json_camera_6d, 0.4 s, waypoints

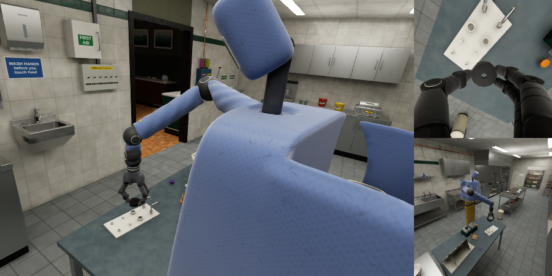R -378 322 1177, -9 93 34, 100 10 -1, 45, tips 0 -34 176, 15 34 178, -15 34 178. Base. Camera 921, 8 -94 -34
{"arm": {"position": [-0.378, 0.322, 1.177], "rotation": [0.041, -0.341, 0.939, 0.995, 0.098, -0.008], "gripper": 0.045, "thumb": [0.000, -0.034, 0.176], "index": [0.015, 0.034, 0.178], "middle": [-0.015, 0.034, 0.178]}, "base": [0.000, 0.000, 0.000]}

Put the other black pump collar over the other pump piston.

{"arm": {"position": [-0.279, 0.290, 1.199], "rotation": [-0.392, -0.340, 0.855, 0.916, -0.064, 0.395], "gripper": 0.030, "thumb": [0.000, -0.009, 0.168], "index": [0.015, 0.015, 0.173], "middle": [-0.015, 0.014, 0.173]}, "base": [0.000, 0.000, 0.000]}
